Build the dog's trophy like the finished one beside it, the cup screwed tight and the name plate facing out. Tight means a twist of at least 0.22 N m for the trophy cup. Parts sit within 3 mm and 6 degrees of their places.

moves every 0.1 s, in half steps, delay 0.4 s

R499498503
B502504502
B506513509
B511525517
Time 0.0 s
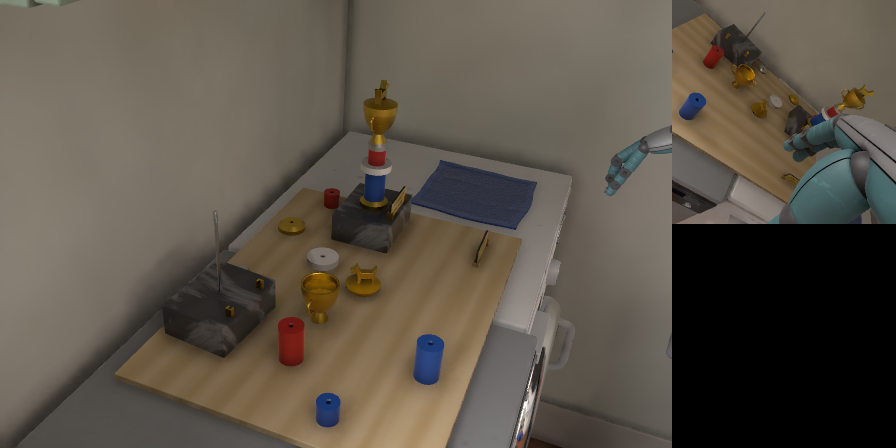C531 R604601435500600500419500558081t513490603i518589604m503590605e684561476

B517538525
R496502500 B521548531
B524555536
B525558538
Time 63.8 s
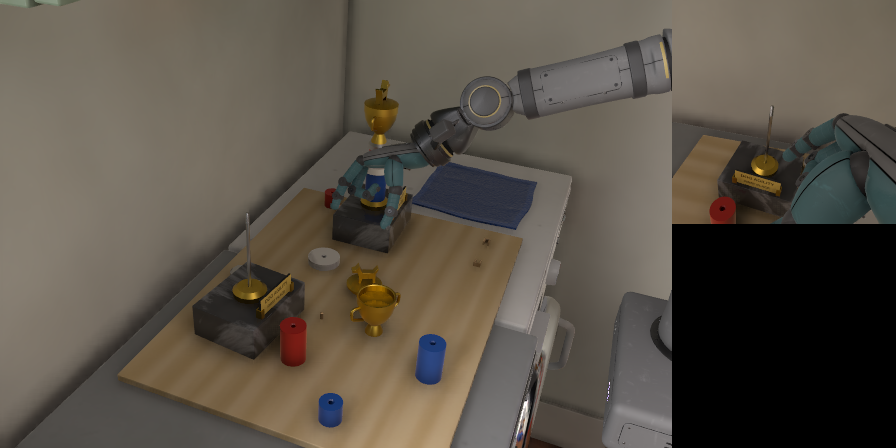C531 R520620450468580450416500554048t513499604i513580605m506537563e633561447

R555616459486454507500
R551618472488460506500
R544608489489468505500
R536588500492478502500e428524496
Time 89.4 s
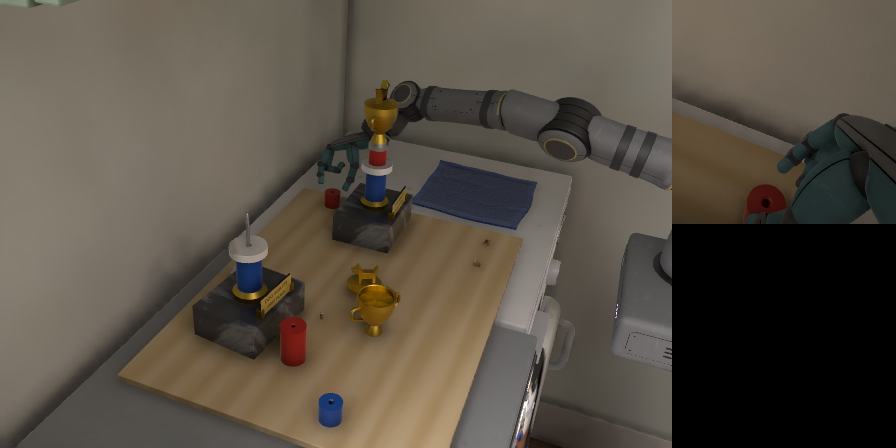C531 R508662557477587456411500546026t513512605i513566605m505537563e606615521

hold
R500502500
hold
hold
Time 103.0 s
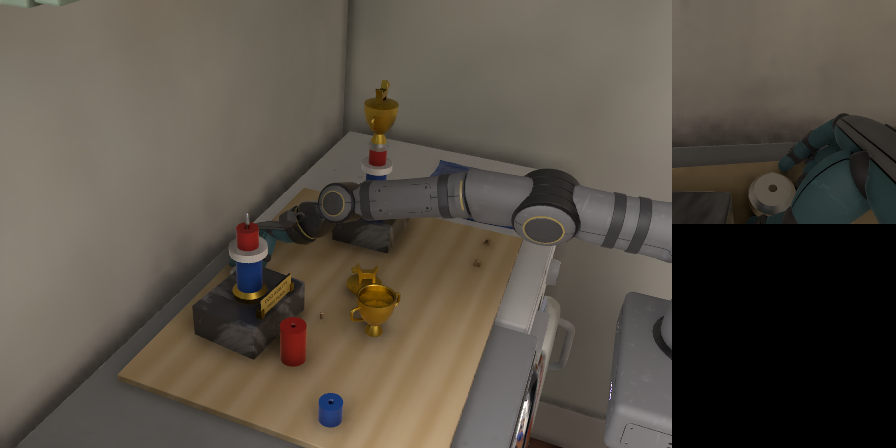C531 R470672493450578462439500579029t512511605i513568605m505536562e583620463

Rt500510500i500490500
Rt500505500i501496500m500500499
Rt500509499i501492499m500500498
Rt500508498i501492498m500500497
Rt499509498m500500497
Ri500493499m500500497
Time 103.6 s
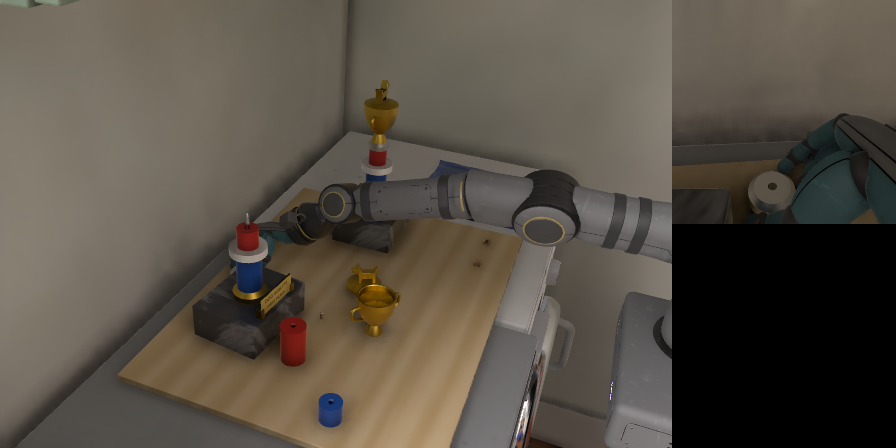C531 R470672493450578462439500579022t514516605i513563605m505536562e583621463

Rm500500497
hold
Rm500500497
hold
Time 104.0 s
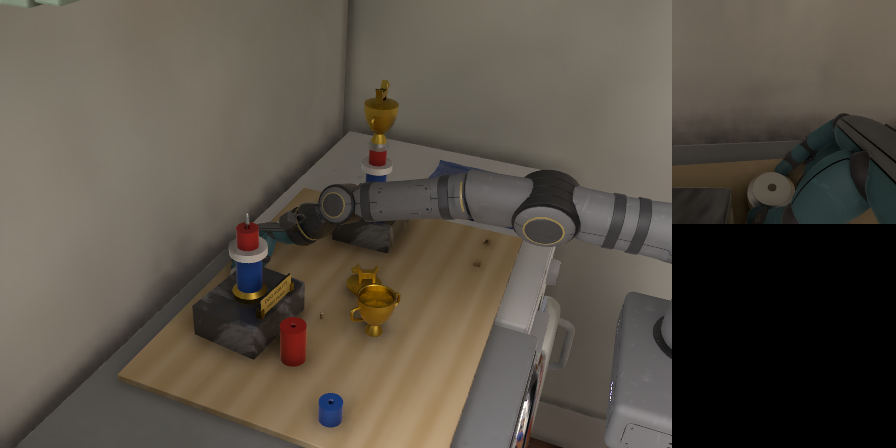C531 R470672493450578462439500579020t514517604i513561605m505536559e583621463

R503488505
R510464511500498500500m500501498
R522432513498494501500t500507499i501494499
R539400507498488501500t501504500i501497500
R549382491500484500500m500500502e538370494
R548374471500482500500e544376485
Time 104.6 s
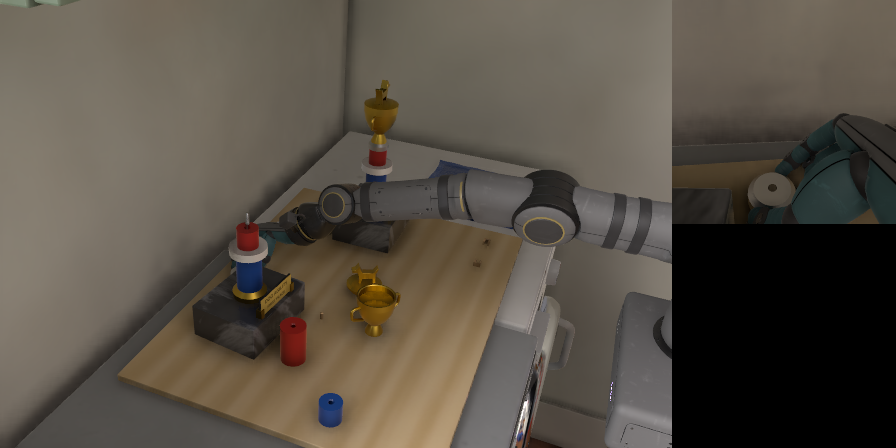C531 R470671493450578462439500579019t513517604i513561605m505536555e583619463

R542372454500482500500i500496499m500500503e541394475
R529372443500482500500t500505499i500495499m500500501
R519374435500486500500t500506499i500494499
R511380425499488498500t500504499i500496499
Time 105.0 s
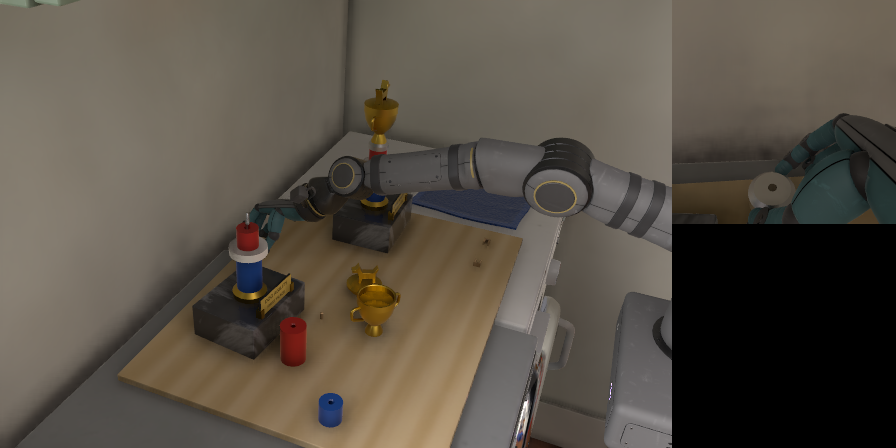C531 R476657494452577459435500576020t513517605i513562606m505537554e588601463

R505390412499492498500
R500402402m500500501
R492424401
R483454408500498500500
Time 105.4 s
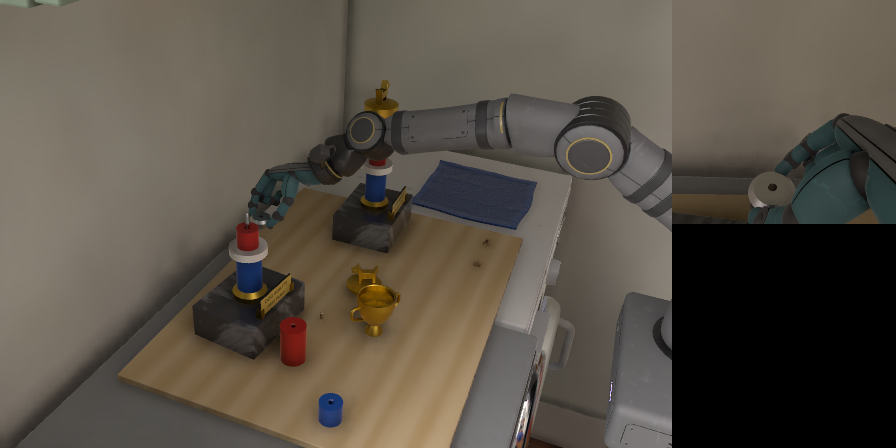C531 R480637484456577455428500570020t513517605i513562605m505537556e593589458

R479478432
hold
hold
R497498495
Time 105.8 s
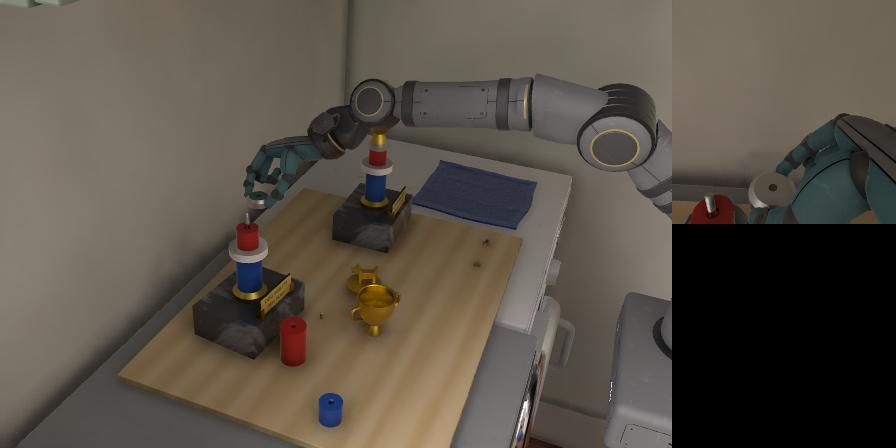C531 R480622469457578454426500568020t513517604i512561605m505537557e595584450

hold
hold
hold
R502506504
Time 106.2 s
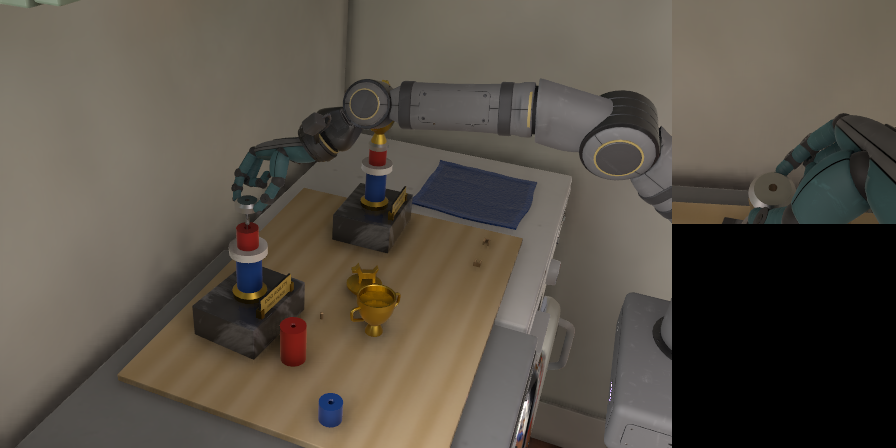C531 R478621462458578453426500567020t513517604i512561605m505537557e594586448

R502514504
R502518504
R501520502498500501500
R501522502
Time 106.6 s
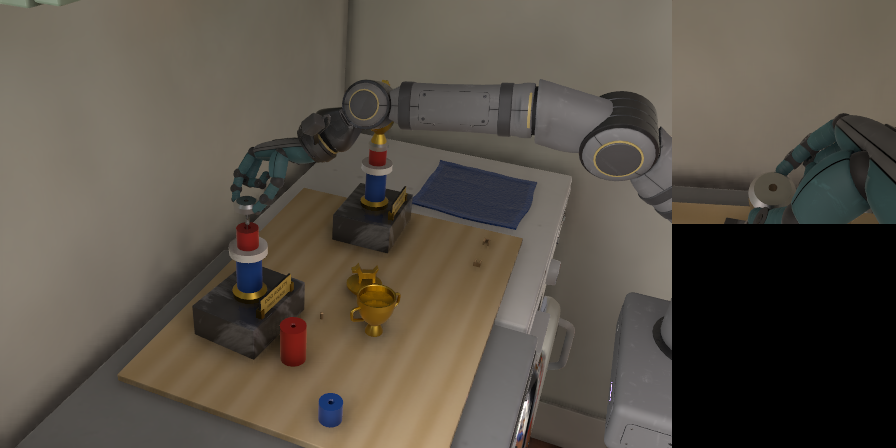C531 R477621462458578453426500567020t513517604i512561605m505537557e594586448

R501524502
R501526502
R501526502
R503520501
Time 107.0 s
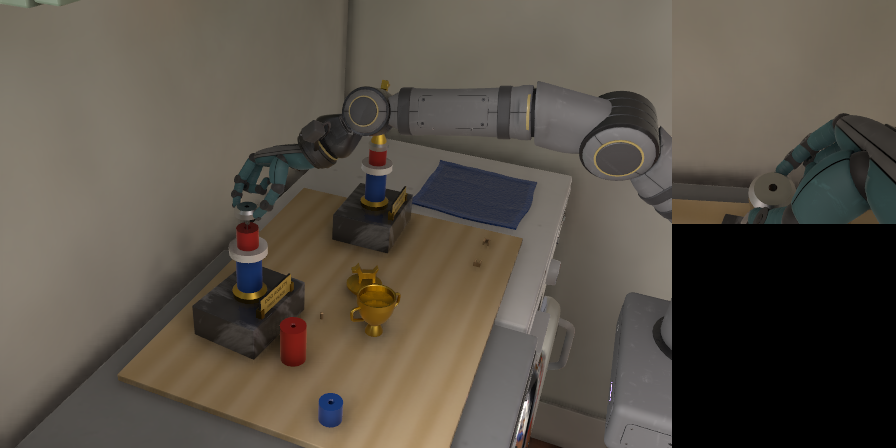C531 R477624462457577453426500567020t513517604i512561605m505537557e594586448

hold
hold
hold
hold
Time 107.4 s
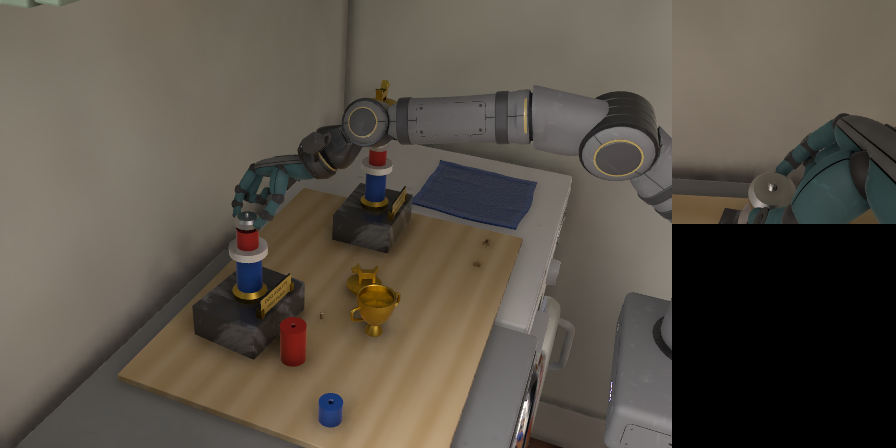C531 R478628462457577453426500567020t513517604i512561605m505537557e594586448

R501500502t500502500i500498500
R501502502t501500500i500499500
Rt500499500i500501500
Rt500498500i500502500
Rt500498500i500503500
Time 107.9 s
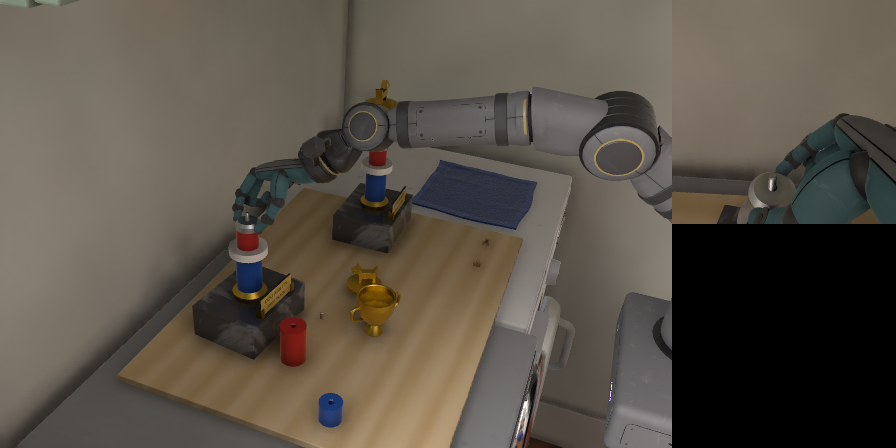C531 R478629462457577453426500567021t513516604i512562605m505537557e594586448

Rt500497500i500503500
Rt499495500i500505500m500500502
Rt499495500m500500504
Ri500503500
R504496503500502500500m500500503
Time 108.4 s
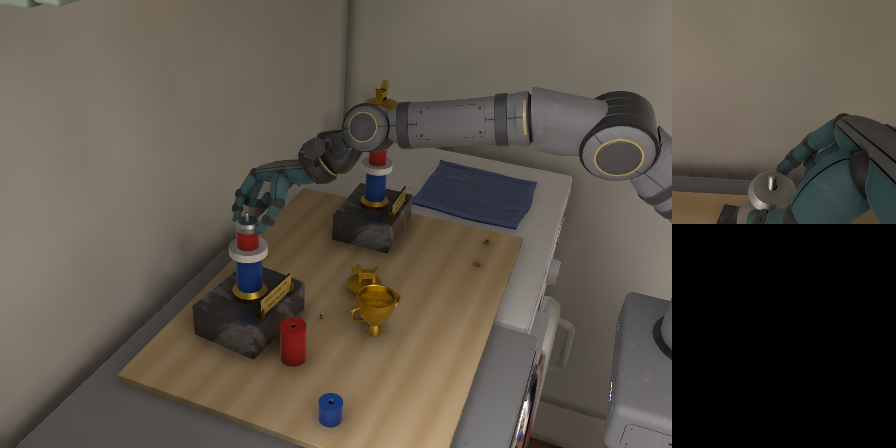C531 R478629462457577453426500567024t514514604i512564605m505537557e594586448

R524484512502508499500t500494500i500507500
R551470521504514498500t500489500i500512500
R590466522506526495500t500484500i500515500
R620474516507538492500t500485499i501514499
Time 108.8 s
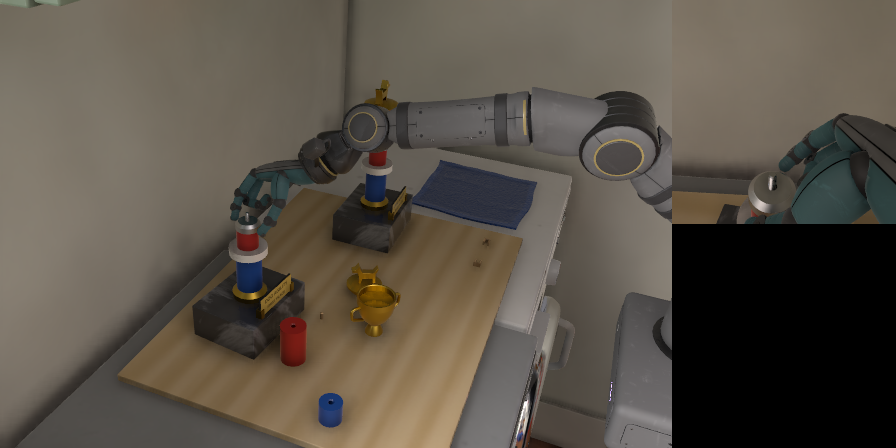C531 R478629462457577453426500567031t513509604i512569605m505537561e594586448

R639498499506546490500
R646524487504550491500
R641552478503548492500
R632572474504542494500e576492388
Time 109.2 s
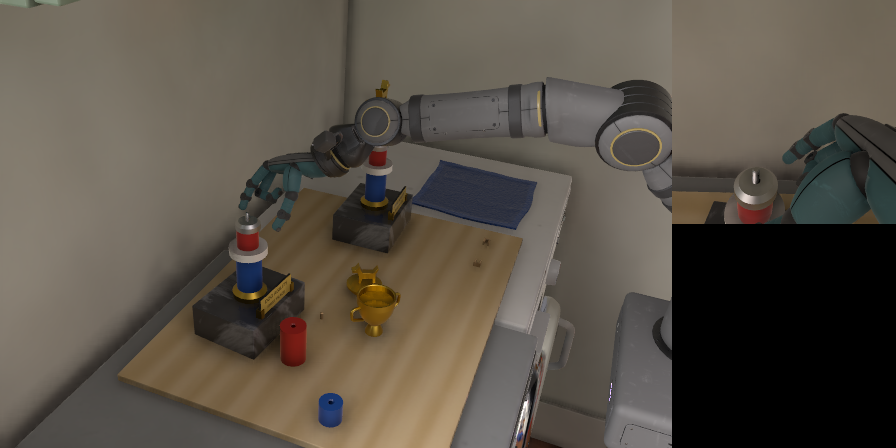C531 R488625465454579460434500575055t513494604i512586605m505537562e603576443

R614592474503536496500
R598604477501530497500
R577602484502522499500
R557590489502514499500
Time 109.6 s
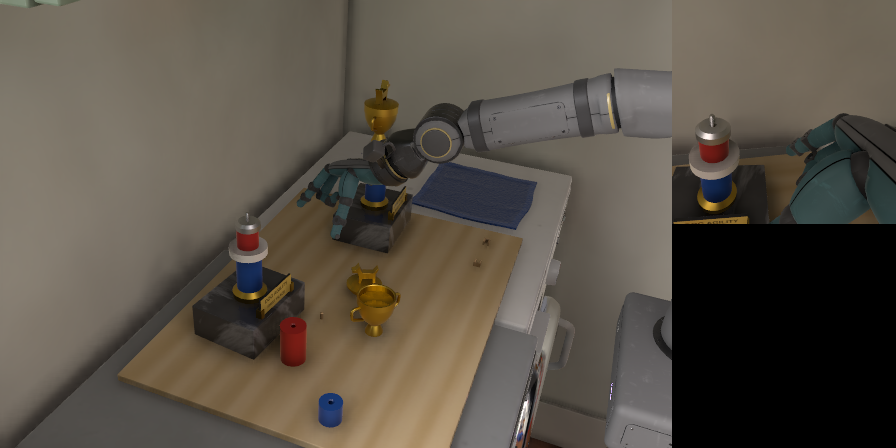C531 R508630463450582473453500588060t513490603i513588604m505537562e618570428

R535560494
R519532497500504500500
R507512501
hold
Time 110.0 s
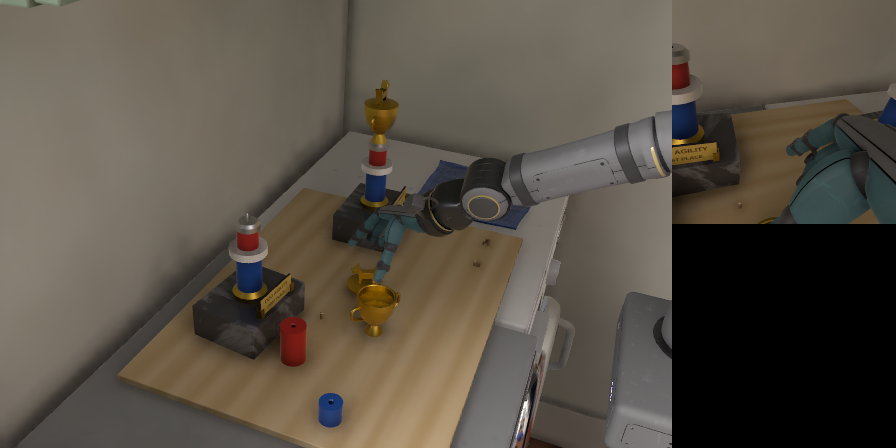C531 R523647459447583482468500595060t513490603i513588604m505537562e622573415

hold
hold
hold
hold
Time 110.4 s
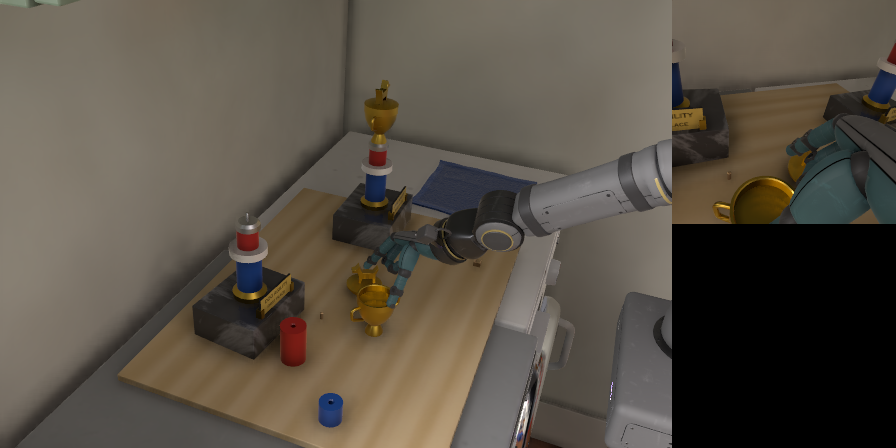C531 R526651459446583483469500595060t513490603i513588604m505537562e622575412

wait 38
R498520501t500506501i500498500
R498538501499500498500t500512501i499492501
R498544501t500515501i500488501
R499534503t500513500i500491499
Rt500505500
R501508502t500502500i500501499
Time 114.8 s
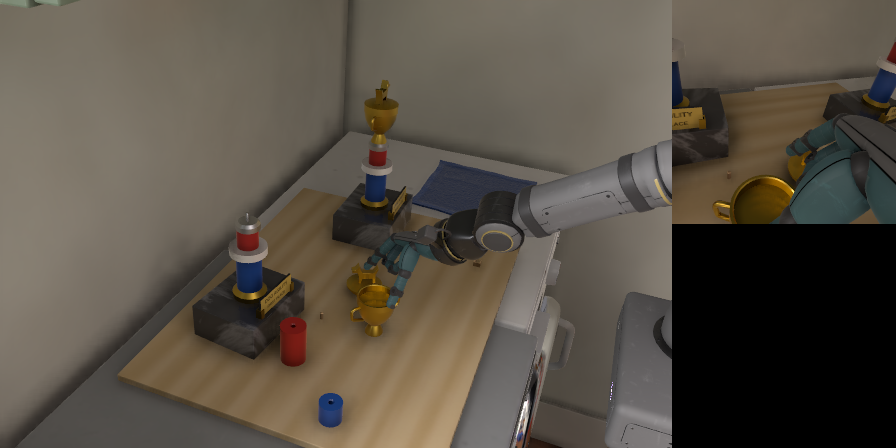C531 R526653459447583483469500595056t513493604i513585605m505537562e620576412

Rt500509500i500497501
Rt500517499i500488501m500500497
Rt500522498i501481500
Rt500519498i501480500
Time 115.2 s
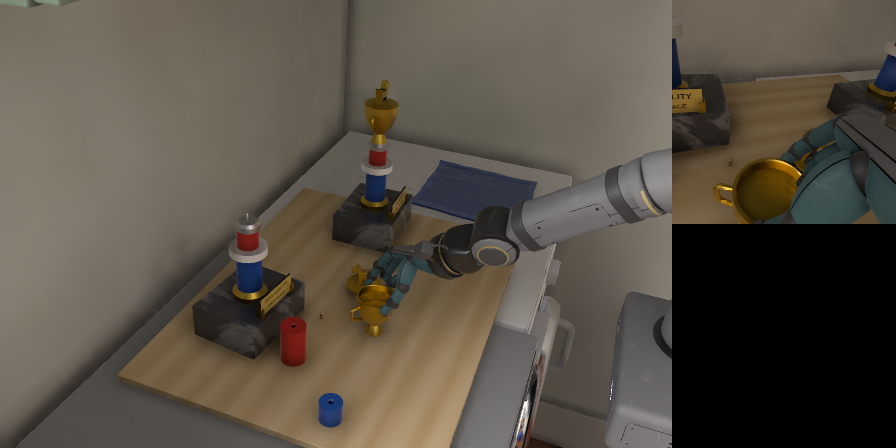C531 R525658459447583483469500595039t513505604i513575605m505537562e618577412

R499496503t500520497i501479498m500500497
R496476500
R488450499i501479498m500500497
R472418498500498500500
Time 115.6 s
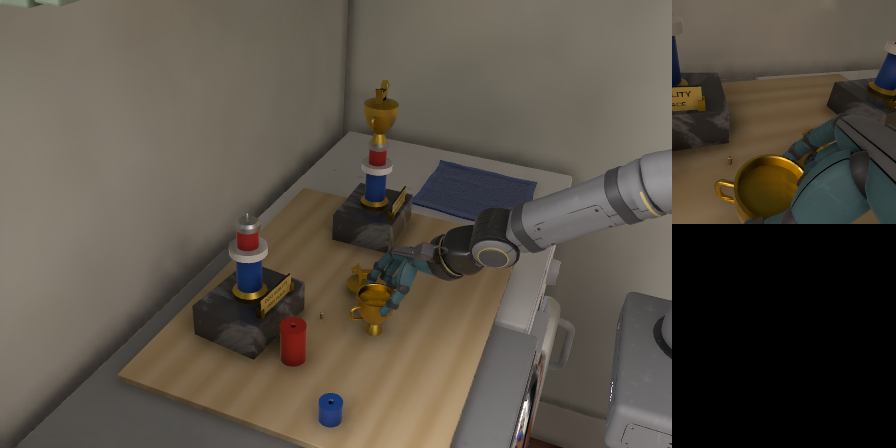C531 R526658459447583483469500595035t513509605i513575606m505537559e618577412

R456396497500494500500m500500498
R444384499500490500500
R436380501500484500500m500500498
R431380506500480500500
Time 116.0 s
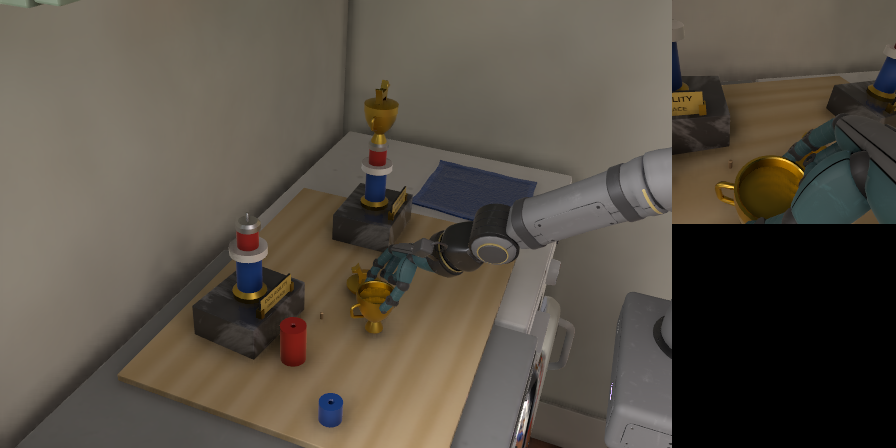C531 R525654458447583483469500595035t512508605i512574606m505537556e620576412

R426382508500476500500
R421384513499470503500
R417388517499466503500
R409396524499462503500
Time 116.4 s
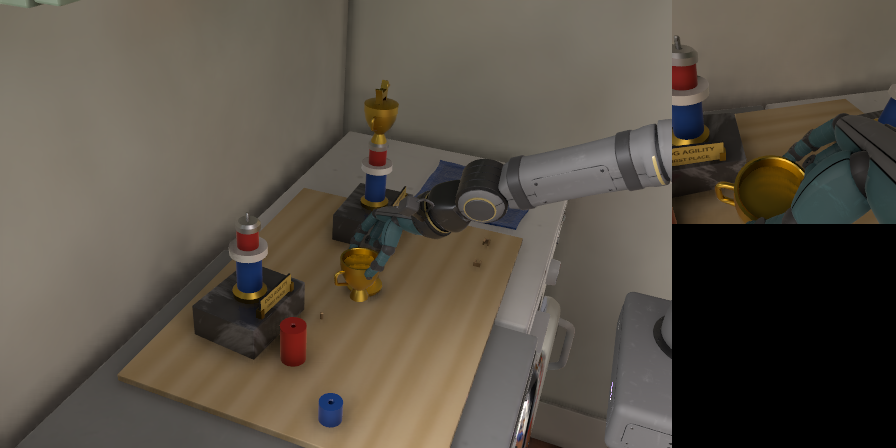C531 R516637458449583480464501593035t512508605i512574606m505537554e620572418

R402406527501460502500
R391428528501460502500
R384448527498460501500
R393472518498468501500
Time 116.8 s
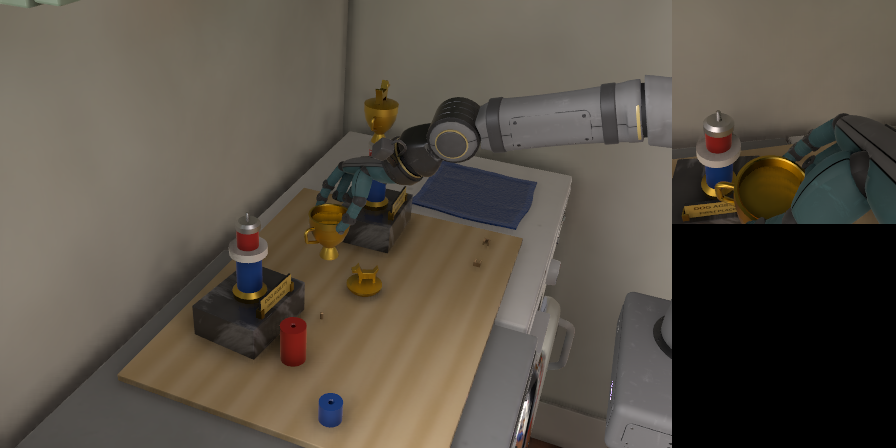C531 R504619459453583472450501586035t512508605i512574606m505537553e614571430

R410492508496476502500
R442502500498484501500
hold
hold
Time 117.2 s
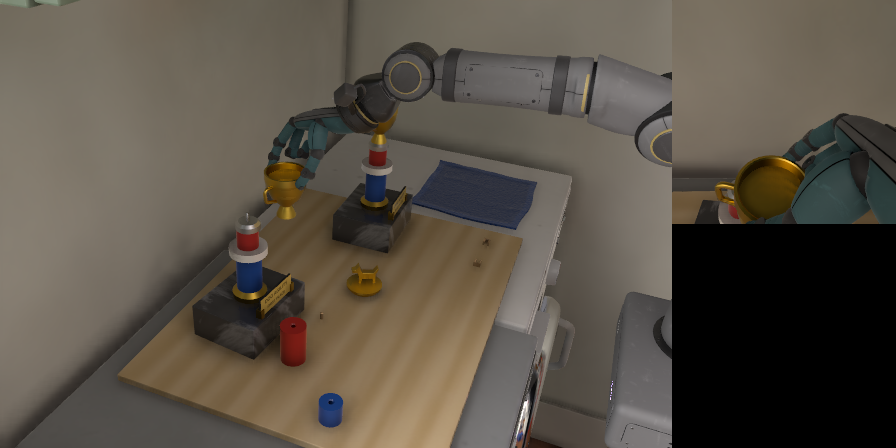C531 R485607463460584462431500573035t512508605i512574606m505537553e598581442

hold
R500500500499500503500
hold
hold
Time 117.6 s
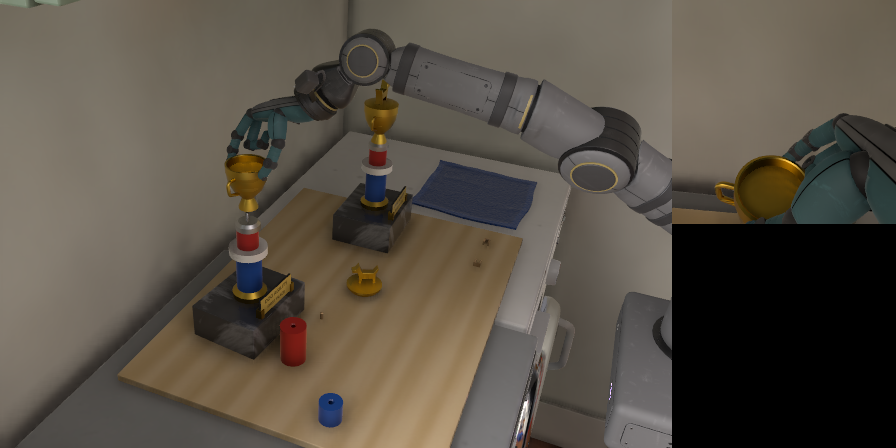C531 R478607463463584459427501568035t512508605i512574606m505537553e589593450

hold
R501498502
hold
R503502501498502501500
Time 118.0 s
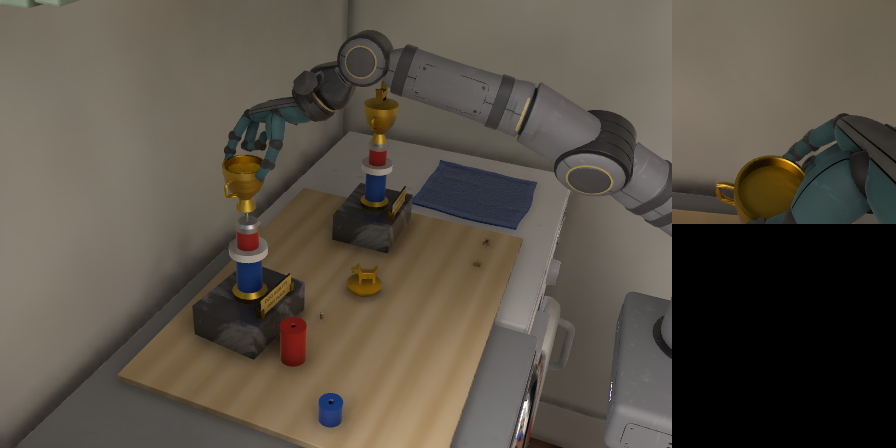C531 R477607462462583459426500568035t512508605i512574606m505537553e589592449

R505508497
R505512497
R505514497
R503516501
R503516501500502500500
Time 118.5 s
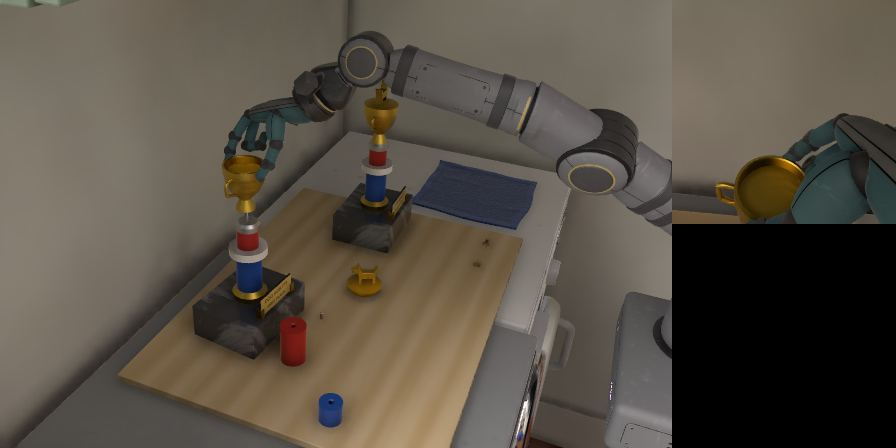C531 R477608462462583459427500568035t512508605i512574606m505537553e590591449

R503512501500508500500
R502506499500516500500
R502502499500528500500
R502502499500538500500
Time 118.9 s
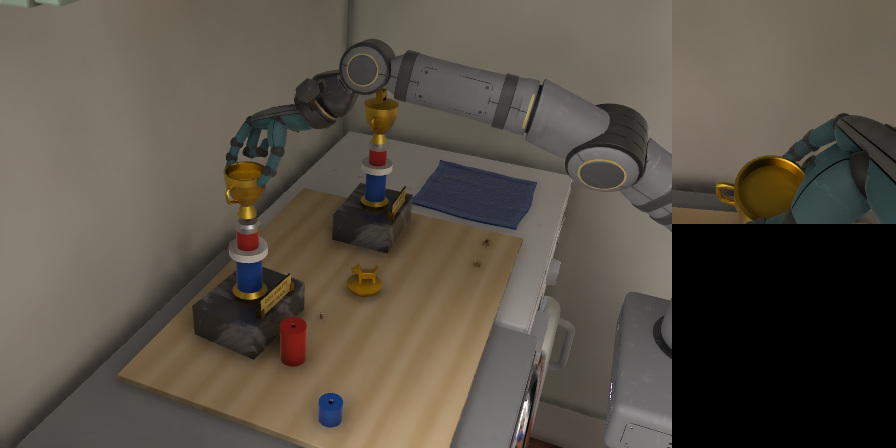C531 R478610462462583459427500568035t512508605i512574606m505537553e591589447

R502502499500546500500
R502500499500550500500
R501500497500548500500
R501500497500540500500
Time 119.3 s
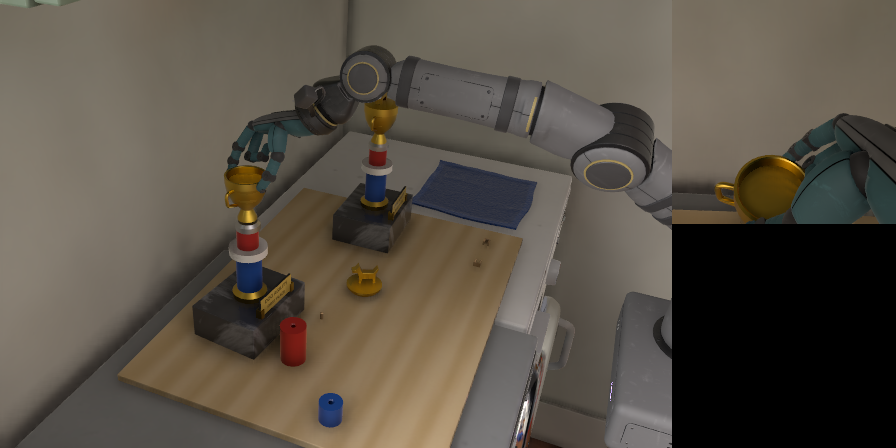C531 R478611462458583462434500575035t512508605i513574606m505537553e592588443

R502500499500528500500
hold
hold
hold
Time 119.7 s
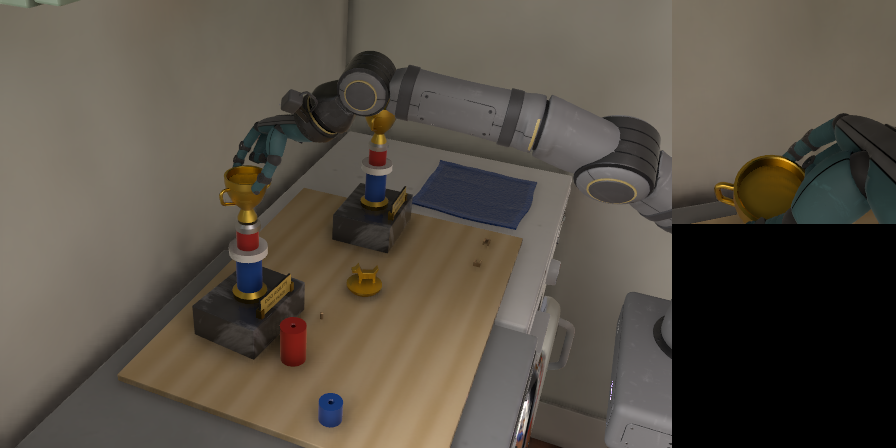C531 R478611461450583474455500589035t512508604i513574606m505537553e591591438

hold
Rt502520497m500501499
Rt502516498i501483499
Rt500506500i500494500m501500500
